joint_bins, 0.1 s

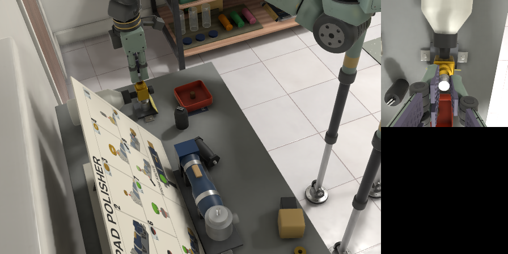R joints 46 106 -77 90 -74 102 -147, 751 12 135, 0 0 -100, 26 -97 0, 12. Torso joints 592. Camera 668 914 884, -3 -68 -74, -99 12 -7

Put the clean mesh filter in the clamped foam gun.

129 127 128 130 127 126 128 17 128
